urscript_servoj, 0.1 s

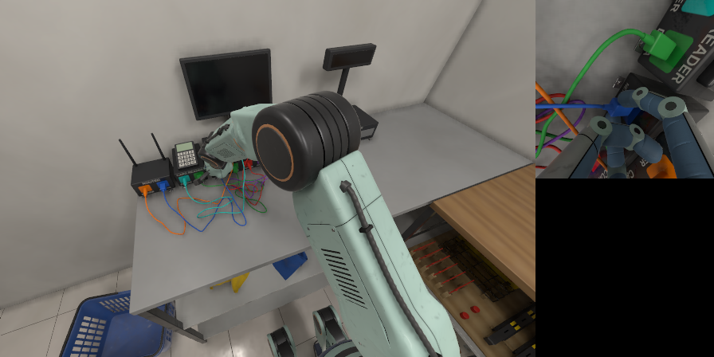R joints -17 32 88 -37 21 48, 648 155 42, 55 -1 -83, 83 -1 55, 24, tips 0 28 102, 15 -8 141, -13 -9 141. Torso joints 153. Base. Head -21 47. Camera 55 182 603, 64 -24 -73, -35 -94 0
servoj([-0.2900, 0.5598, 1.5304, -0.6445, 0.3602, 0.8367])
rq_move(211)
set_thumb([0.000, 0.028, 0.102])
set_index([0.015, -0.008, 0.141])
set_middle([-0.013, -0.009, 0.141])
set_torso([0.153])
set_base([0.000, 0.000, 0.0000])
set_head([-0.3603, 0.8199])

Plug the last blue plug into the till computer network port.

servoj([-0.2812, 0.5725, 1.5131, -0.6289, 0.3577, 0.8136])
rq_move(239)
set_index([-0.010, -0.003, 0.131])
set_middle([0.010, -0.003, 0.131])
